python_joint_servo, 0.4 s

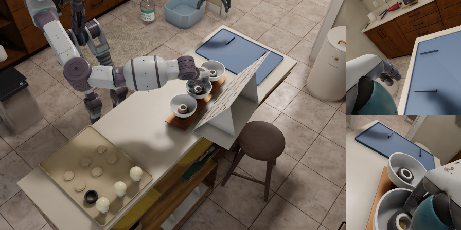R joints 95 9 -77 71 94 -65 -40, 735 220 89, -1 -1 -100, -9 100 -1, 28, tips 21 25 153, 22 92 155, 8 54 89. L joints 119 119 -95 137 55 -77 66, 382 611 196, 0 0 -100, -71 -71 0, 119, tips 22 22 148, 30 -138 149, 6 -138 150. Torso joints 491. Camera 1557 -552 1267, -50 38 -78, 60 80 0
right.servo_j([1.663, 0.159, -1.345, 1.245, 1.644, -1.142, -0.691])
right.gripper.move(0.028)
right.move_thumb(0.021, 0.025, 0.153)
right.move_index(0.022, 0.092, 0.155)
right.move_middle(0.008, 0.054, 0.089)
left.servo_j([2.074, 2.084, -1.652, 2.392, 0.967, -1.344, 1.148])
left.gripper.move(0.119)
left.move_thumb(0.022, 0.022, 0.148)
left.move_index(0.030, -0.138, 0.149)
left.move_middle(0.006, -0.138, 0.150)
torso.move(0.491)

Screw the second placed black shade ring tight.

right.servo_j([1.664, 0.239, -1.406, 1.487, 1.180, -1.009, 0.194])
right.gripper.move(0.013)
right.move_thumb(0.022, 0.031, 0.152)
right.move_index(0.023, 0.083, 0.154)
right.move_middle(0.008, 0.054, 0.083)
left.servo_j([2.073, 2.083, -1.655, 2.391, 0.965, -1.344, 1.148])
left.move_thumb(0.021, 0.022, 0.147)
